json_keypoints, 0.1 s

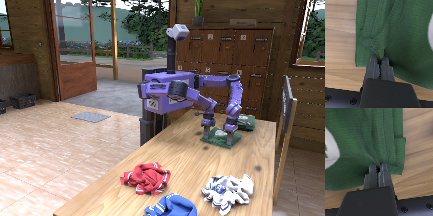R 357 16 821, 1 -4 -100, 17 -98 5, 7. L 509 40 822, 1 -4 -100, -17 98 -5, 7. Base. Camera 1088 -1157 1414, -66 69 -29, 72 70 2
{"right": {"points": [356.0, 21.5, 941.2, 355.1, 29.2, 820.7, 359.7, 3.0, 822.0]}, "left": {"points": [507.2, 45.3, 941.6, 506.7, 53.5, 821.1, 511.3, 26.6, 822.4]}, "base": [0.0, 0.0, 0.000]}

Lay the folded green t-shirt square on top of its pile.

{"right": {"points": [357.7, 11.2, 941.2, 355.2, 26.2, 820.6, 361.8, -11.9, 821.9]}, "left": {"points": [510.7, 39.8, 941.5, 507.9, 55.7, 820.7, 515.1, 14.1, 822.5]}}
